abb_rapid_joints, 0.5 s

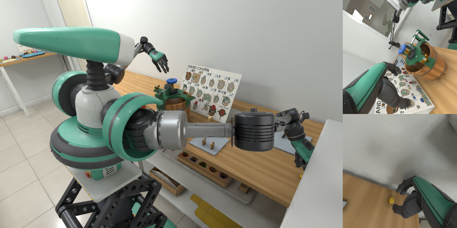R joints 107 61 -122 68 68 -83 117, 517 -583 57, -1 0 -100, -26 -97 1, 34, tips 15 23 125, 24 71 125, 6 72 125, -10 41 66, -22 39 60. L joints 90 30 -25 35 89 -111 -100, 627 285 277, 23 -29 -93, 27 94 -22, 76, tips 16 -1 124, 24 -93 126, 6 -92 125, -10 -40 66, -21 -39 60. Torso joints 206. Base. Camera -188 -598 669, 59 62 -52, 68 -73 -9
T_ROB_R: MoveAbsJ [107.3,60.9,-121.9,67.5,68.4,-83.2,116.8], vmax, fine, tool0;
T_ROB_R: g_MoveTo 33.6;
T_ROB_R: Set_thumb [15.1,22.6,124.6];
T_ROB_R: Set_index [23.9,70.8,125.5];
T_ROB_R: Set_middle [6.3,71.6,125.4];
T_ROB_R: Set_ring [-9.7,40.7,66.1];
T_ROB_R: Set_little [-21.5,39.0,59.8];
T_ROB_L: MoveAbsJ [89.8,29.7,-25.1,34.9,89.0,-110.7,-100.1], vmax, fine, tool0;
T_ROB_L: g_MoveTo 76.3;
T_ROB_L: Set_thumb [15.5,-1.1,124.5];
T_ROB_L: Set_index [23.8,-92.5,125.6];
T_ROB_L: Set_middle [6.2,-92.4,125.4];
T_ROB_L: Set_ring [-10.0,-40.2,65.8];
T_ROB_L: Set_little [-21.2,-38.8,60.0];
Set_torso [206.5];
Set_base [0.0,0.0,0.0];

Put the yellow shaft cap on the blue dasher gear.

T_ROB_R: MoveAbsJ [101.4,58.9,-121.3,64.5,68.6,-78.6,119.0], vmax, fine, tool0;
T_ROB_R: Set_thumb [15.2,22.4,124.7];
T_ROB_R: Set_index [23.3,70.6,125.7];
T_ROB_R: Set_middle [6.2,71.1,125.3];
T_ROB_R: Set_ring [-9.8,40.9,66.2];
T_ROB_R: Set_little [-20.9,39.1,59.1];
T_ROB_L: MoveAbsJ [89.9,29.6,-25.1,34.8,89.0,-110.7,-100.1], vmax, fine, tool0;
T_ROB_L: g_MoveTo 76.1;
T_ROB_L: Set_thumb [15.5,-1.4,124.5];
T_ROB_L: Set_middle [6.2,-92.7,125.4];
T_ROB_L: Set_ring [-10.1,-40.2,66.0];
T_ROB_L: Set_little [-20.9,-38.7,59.9];
Set_base [-0.1,-0.1,0.0];
